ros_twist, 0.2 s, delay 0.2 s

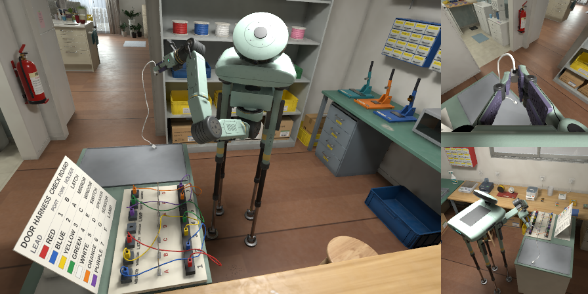R 203 -462 510, -35 -79 -50, -92 40 0, 13. Base. Camera 1381 -20 861, -84 -8 -54, -14 99 7

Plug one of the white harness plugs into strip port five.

twist: {linear: {x: -0.002, y: -0.001, z: 0.001}, angular: {x: 0.00, y: 0.00, z: 0.00}}
gripper: {position: 0.000}
cmd_vel: {linear: {x: 0.000, y: 0.000}, angular: {z: 0.00}}
